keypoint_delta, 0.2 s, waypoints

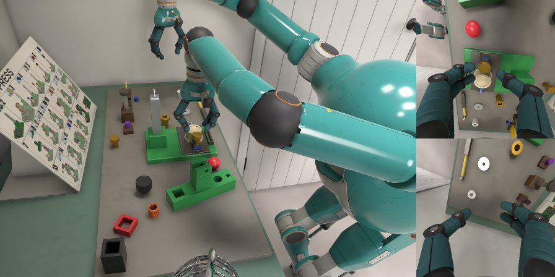R -114 392 989, 0 100 0, -79 0 -61, 51, tips 0 -35 145, 12 34 146, -12 34 146. L -8 479 686, 0 100 2, -96 0 -29, 37, tips 0 28 145, 12 -26 146, -12 -26 146. Base. Camera 599, 3 61 80, 100 -5 0

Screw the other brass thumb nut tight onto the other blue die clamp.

R500500500499500499500500499t500500500i500500500m500500500 L500498500497501499505501501t500500500i500501500m500499500 B500500500
